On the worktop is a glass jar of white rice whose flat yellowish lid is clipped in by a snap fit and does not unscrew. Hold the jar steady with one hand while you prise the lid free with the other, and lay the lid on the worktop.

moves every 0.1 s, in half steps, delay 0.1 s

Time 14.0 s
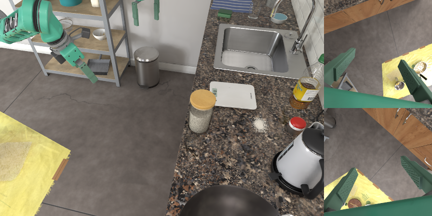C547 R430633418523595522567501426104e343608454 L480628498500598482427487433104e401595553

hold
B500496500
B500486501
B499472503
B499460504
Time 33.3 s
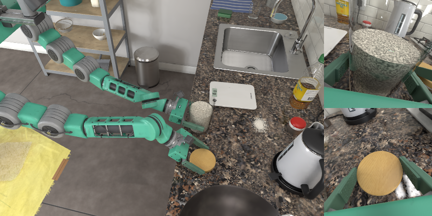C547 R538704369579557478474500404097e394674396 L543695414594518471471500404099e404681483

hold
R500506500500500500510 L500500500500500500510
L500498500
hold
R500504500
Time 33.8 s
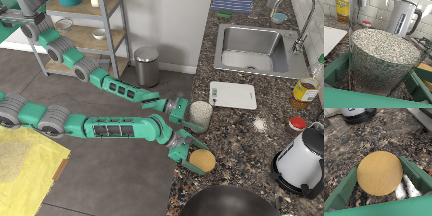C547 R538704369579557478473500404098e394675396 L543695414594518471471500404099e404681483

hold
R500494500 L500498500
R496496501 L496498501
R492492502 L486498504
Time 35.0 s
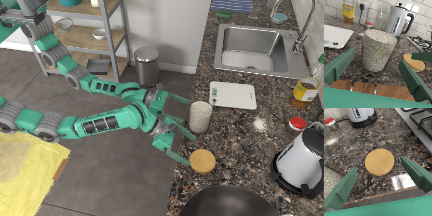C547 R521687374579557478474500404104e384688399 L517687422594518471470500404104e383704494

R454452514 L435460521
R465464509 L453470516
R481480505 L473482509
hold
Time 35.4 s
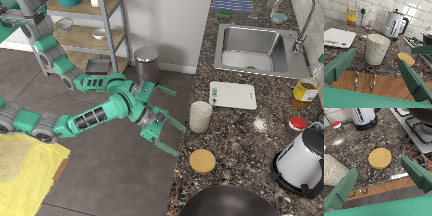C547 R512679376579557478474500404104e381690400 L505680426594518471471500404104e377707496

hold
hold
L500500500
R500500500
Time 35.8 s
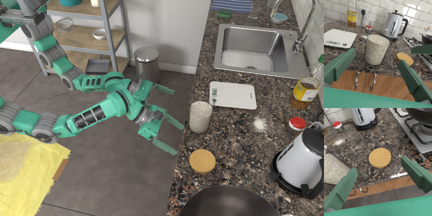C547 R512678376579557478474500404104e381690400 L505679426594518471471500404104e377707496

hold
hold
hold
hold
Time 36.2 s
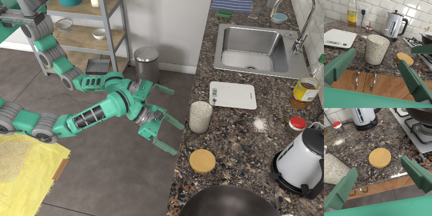C547 R512678376579557478474500404104e381690400 L505679426594518471471500404104e377707496

hold
hold
hold
hold
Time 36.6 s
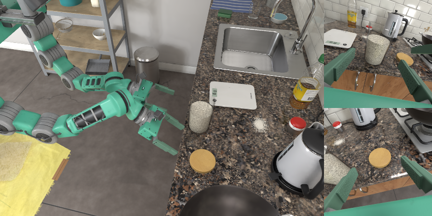C547 R512678376579557478474500404104e381690400 L505679426594518471471500404104e377707496

done
